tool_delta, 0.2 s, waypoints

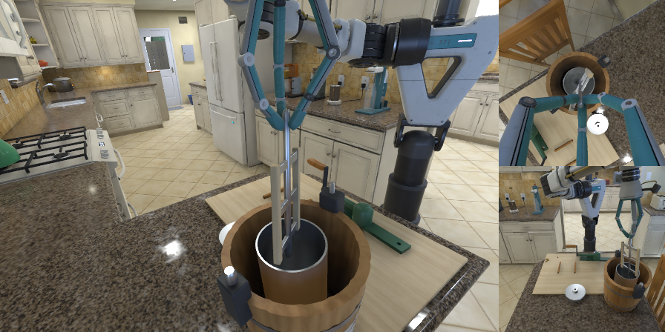R 41 85 305, 0 99 -17, -87 8 48, 5, tips 0 -11 199, 6 4 199, -7 5 199. Base. Camera 497, -2 43 90, 100 6 0

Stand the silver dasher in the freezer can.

R501499509500486500495t500511496i488493495m512490495 B500500500
